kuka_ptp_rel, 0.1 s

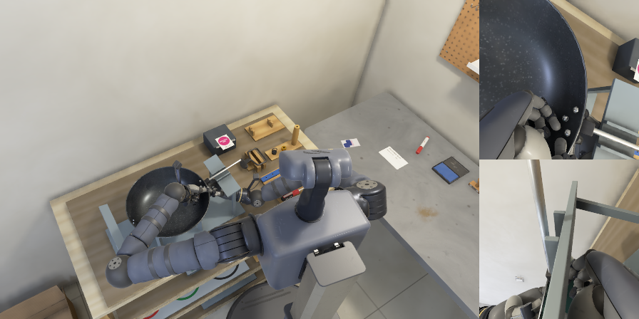R joints 57 10 -111 79 83 45 90, 447 201 179, -21 89 40, 94 30 -16, 0, tips 17 37 105, 19 55 108, 6 44 68, -10 41 60, -21 40 55. L joints 23 73 -38 127 69 -55 118, 441 205 180, 9 -86 -50, -53 -47 70, 4, tips 17 -33 106, 18 -61 108, 6 -43 74, -10 -40 66, -22 -40 59. Torso joints 729. Base. Camera -417 386 1478, 58 -22 -78, -33 -94 2

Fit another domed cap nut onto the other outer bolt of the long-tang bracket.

L: PTP_REL {A1 -0.31, A2 0.55, A3 0.06, A4 0.29, A5 -0.46, A6 0.84, A7 -1.14}
L: GRIP(0.0)
L: SET_thumb({thumb_x 0.0, thumb_y -2.5, thumb_z 0.0})
L: SET_index({index_x 0.5, index_y 2.5, index_z 0.0})
